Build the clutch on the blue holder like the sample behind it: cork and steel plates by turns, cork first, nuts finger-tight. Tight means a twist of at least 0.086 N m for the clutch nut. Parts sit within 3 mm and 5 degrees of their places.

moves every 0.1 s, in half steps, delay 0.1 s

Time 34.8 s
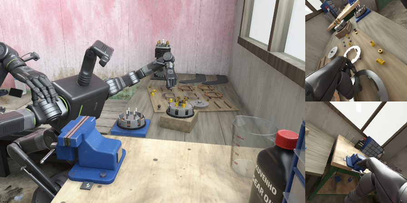C521 R408580459530594483582465454096t515488623i521606624m504606625r487607622l472604602e344608445 L528630667500600500489500599005t519469607i518440607m506456567r490458560l478459554e465621692

L473474423500504500500e502506498
L464480402500506500500
L461482394
L461484390500504500500
L461484390498506500500
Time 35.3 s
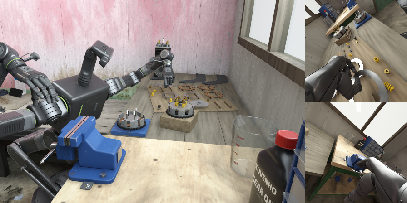C521 R408580459530594483582465454096t515488623i521606624m504606625r487607622l472604602e345608445 L521624646500600501492499600005t519469607i518440607m506456567r490458560l478459554e465621692

L461484390498506500500
L461484388498506502500
L461484390
L461484388498504500500
L461484390498506500500
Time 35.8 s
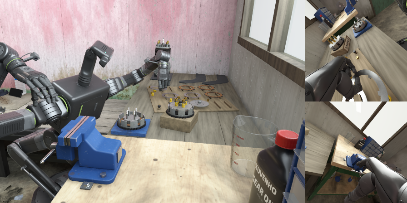C521 R408580459530594483582466454096t515488623i521606624m504606625r487607622l472604602e345608445 L512621619500600501496499600005t519469607i518440607m506456567r490458560l478459554e473616688

L461484390498506500500
L461486392500506500500
L461484392e562458453
L461486394498504500500e560454447
L461486394498506500500e559448439
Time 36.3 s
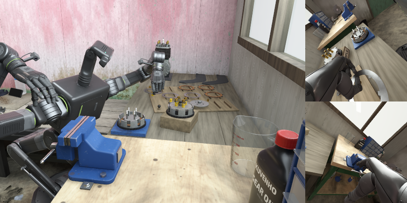C521 R408580459530594483582466454096t515488623i521606624m504606625r487607622l472604602e344608446 L502617591500600501501499600005t519469607i518440607m506456567r490458560l478459554e489606678

L461488392e561446431
L463486390500504500500e561444421
L461486392498506500500e556448413
L461488392498506500500e548444408
L461488392498504500500e542446404
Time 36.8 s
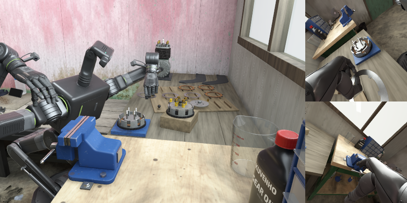C521 R408580459530594483582466454096t515488623i521606624m504606625r487607622l472604602e345608445 L493615564500600501506499600005t519469607i518440607m506456567r490458560l478459554e503592658

L463488394498504498500
L461490392498506500500
L463490394
L463490394500504500500e511458389
L463490394498504498500e501458390
